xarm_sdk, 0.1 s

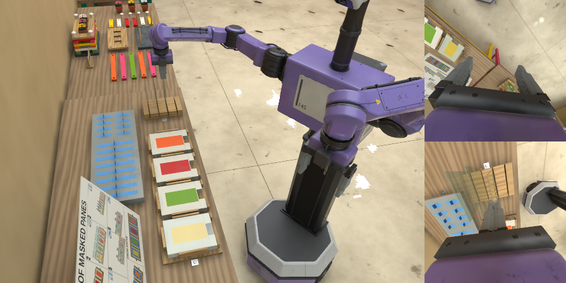R 275 -704 189, -3 -4 -100, -83 56 0, 2. L 528 220 424, 0 0 -100, 0 100 0, 94. Base. Camera 1121 405 1054, -54 -50 -68, -70 72 2
right.set_servo_cartesian([274.6, -704.4, 189.4, 179.8, -3.2, -124.3])
right.set_gripper_position(22)
left.set_servo_cartesian([527.6, 219.8, 423.8, 179.9, 0.0, -180.0])
left.set_gripper_position(850)
base.move(0.0, 0.0, 0.0)

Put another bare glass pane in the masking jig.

right.set_servo_cartesian([305.0, -653.5, 200.0, 182.9, -9.8, -127.7])
right.set_gripper_position(4)
left.set_servo_cartesian([527.7, 221.0, 423.5, 180.0, 0.0, -179.9])
